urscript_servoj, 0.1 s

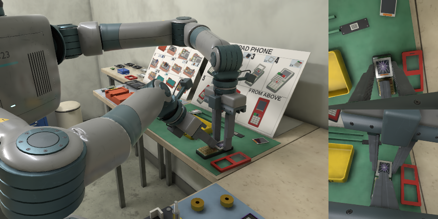R joints 78 14 -92 108 -138 59 -125, 616 169 34, 46 54 -70, 76 -65 0, 0. L joints 93 36 -99 95 91 -83 108, 642 198 24, 0 0 -100, 76 -65 0, 40. Torso joints 622. Base. Camera 740 -508 422, -35 86 -38, 93 36 -4
servoj([1.3677, 0.2392, -1.6002, 1.8779, -2.4088, 1.0271, -2.1775]) # right
rq_move(255) # right
servoj([1.6151, 0.6266, -1.7222, 1.6526, 1.5928, -1.4463, 1.8899]) # left
rq_move(175) # left
set_torso([0.622])
set_base([0.000, 0.000, 0.0000])

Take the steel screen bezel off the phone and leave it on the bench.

servoj([1.3623, 0.2348, -1.6053, 1.8640, -2.4097, 1.0225, -2.1813]) # right
servoj([1.6245, 0.6270, -1.7152, 1.6499, 1.6047, -1.4572, 1.8853]) # left
rq_move(206) # left
set_base([0.000, 0.000, 0.0003])
